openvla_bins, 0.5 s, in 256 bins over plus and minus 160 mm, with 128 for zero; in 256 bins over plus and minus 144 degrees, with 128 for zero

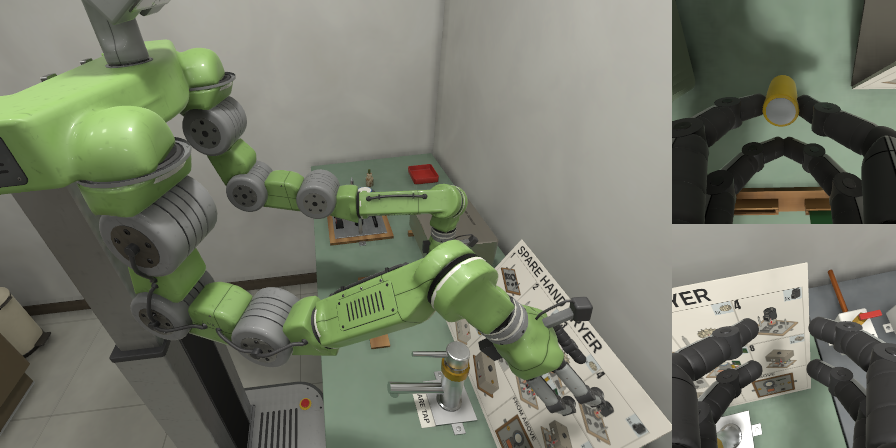R 327 214 500, 75 59 31, -12 58 -80, 36, tips 19 -26 147, 18 26 147, -18 26 146, -18 -26 147. L 282 151 994, 9 81 58, 3 58 -81, 17, tips 18 14 145, 18 -19 145, -18 -4 145, -18 4 145. Base. Camera 807, -8 -81 -58

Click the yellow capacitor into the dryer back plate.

128 128 128 128 128 128 72 128 128 128 128 128 128 128 128 128 128 128 128 94 42 130 129 138 124 5 128 128 128 128 128 128 128 128 128 128 128 128 128 128 128
